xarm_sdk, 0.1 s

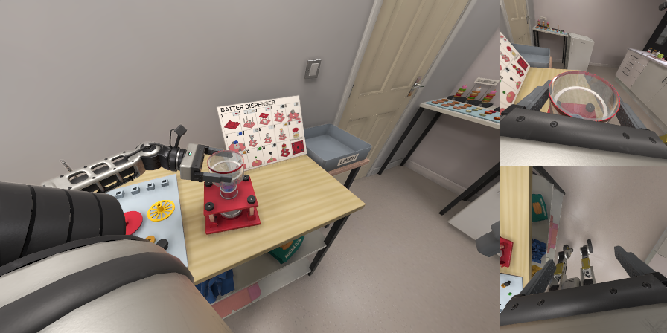R 365 -172 330, 0 0 -100, 0 -100 0, 110. L 364 346 224, 67 -71 -21, -73 -69 0, 104. Base. Head 39 39. Camera 107 54 530, 60 49 -63, 63 -78 0
right.set_servo_cartesian([365.3, -172.2, 329.5, -179.9, 0.0, 0.0])
right.set_gripper_position(850)
left.set_servo_cartesian([364.4, 346.0, 223.9, -179.4, -77.7, -47.2])
left.set_gripper_position(806)
base.move(0.0, 0.0, 0.0)
head.move(38.8, 39.1)

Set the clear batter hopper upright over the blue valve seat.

right.set_servo_cartesian([365.3, -172.3, 329.6, -179.9, 0.0, 0.0])
left.set_servo_cartesian([363.8, 346.8, 215.9, -179.5, -77.7, -47.1])
left.set_gripper_position(726)
